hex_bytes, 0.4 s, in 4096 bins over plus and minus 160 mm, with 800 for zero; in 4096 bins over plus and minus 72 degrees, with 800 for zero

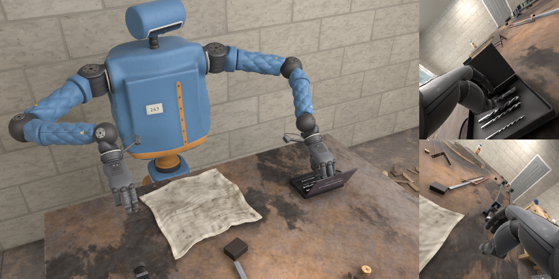R -274 721 817, 4 99 -10, 37 -10 -92, 36, tips 17 21 124, 26 73 124, 6 73 125, -13 40 67. L 361 837 1034, 9 97 -24, -34 26 90, 15, tips 17 -32 124, 25 -63 125, 6 -63 125, -13 -41 62. Camera 873, -3 53 85, 100 5 0

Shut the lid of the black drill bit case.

800800800800800800A208008008008008008008008008008008008007FD74D5F37FA7FC800A107FF89A7FF80D7797FA80077480480480A833
